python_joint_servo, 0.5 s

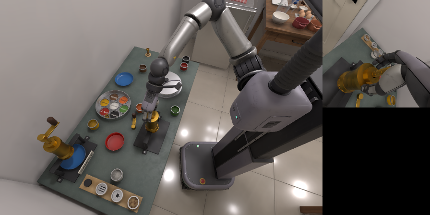R joints 139 30 39 109 145 28 152, 470 -6 1073, 0 -1 -100, 43 90 -1, 50, tips 12 8 105, 20 71 105, 5 71 106, -8 34 55. Torso joints 825. Base. Camera 445 327 1652, -2 -54 -84, -100 0 3
arm.servo_j([2.425, 0.531, 0.679, 1.904, 2.532, 0.483, 2.646])
arm.gripper.move(0.050)
arm.move_thumb(0.012, 0.008, 0.105)
arm.move_index(0.020, 0.071, 0.105)
arm.move_middle(0.005, 0.071, 0.106)
arm.move_ring(-0.008, 0.034, 0.055)
torso.move(0.825)
base.move(0.000, 0.000, 0.000)

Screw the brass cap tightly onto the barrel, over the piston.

arm.servo_j([2.198, 0.629, 0.916, 1.746, 2.545, 0.784, 2.251])
arm.move_index(0.020, 0.072, 0.105)
